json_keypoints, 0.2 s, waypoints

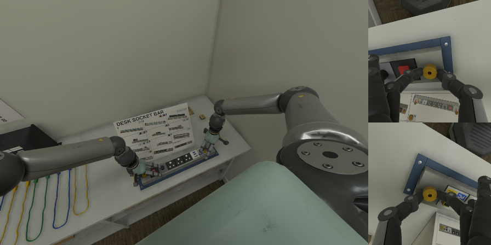R 438 -407 64, -3 5 -100, -42 91 6, 18, tips 0 -18 144, 23 86 142, 0 18 146, -23 78 145. L 473 8 64, -5 -12 -99, 34 93 -13, 19, tips 0 20 144, 23 -89 140, 0 -17 146, -23 -89 140. Base. Head -30 50. Camera 123 -41 840, 55 -32 -77, -50 -87 0
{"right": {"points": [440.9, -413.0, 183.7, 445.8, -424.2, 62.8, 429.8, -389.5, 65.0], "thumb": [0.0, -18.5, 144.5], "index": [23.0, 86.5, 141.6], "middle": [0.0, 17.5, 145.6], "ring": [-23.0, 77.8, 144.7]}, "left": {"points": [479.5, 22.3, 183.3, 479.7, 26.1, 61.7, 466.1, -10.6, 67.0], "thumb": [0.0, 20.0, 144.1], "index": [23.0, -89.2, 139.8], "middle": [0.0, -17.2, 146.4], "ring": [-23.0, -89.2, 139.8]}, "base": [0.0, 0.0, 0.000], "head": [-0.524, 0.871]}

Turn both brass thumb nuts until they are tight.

{"right": {"points": [436.9, -415.6, 181.7, 436.4, -420.0, 61.2, 437.2, -397.1, 62.6], "thumb": [0.0, -3.8, 138.8], "index": [23.0, 86.4, 141.7], "middle": [0.0, -6.9, 134.1], "ring": [-23.0, 78.2, 144.7]}, "left": {"points": [481.7, 17.6, 183.5, 480.3, 16.8, 62.9, 462.0, 0.6, 65.8], "thumb": [0.0, 7.1, 139.7], "index": [23.0, -85.8, 141.9], "middle": [0.0, 5.8, 135.4], "ring": [-23.0, -85.9, 141.9]}, "base": [-0.4, 0.4, 0.000], "head": [-0.518, 0.870]}
